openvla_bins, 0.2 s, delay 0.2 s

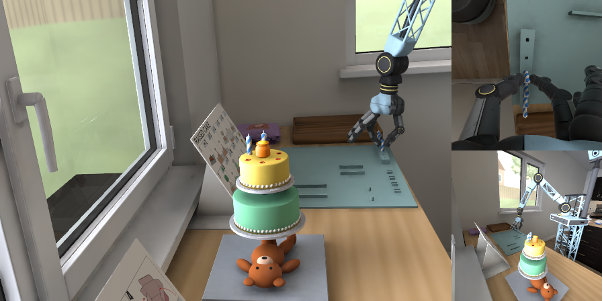R 569 -36 1728, 0 94 33, -99 -6 16, 7, tips 0 -16 176, 30 114 165, 0 14 178, -30 114 165. Camera 1398, -9 -95 -31

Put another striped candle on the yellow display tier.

127 121 126 128 128 128 0 128 128 128 128 124 131 128 128 128 128 124 131
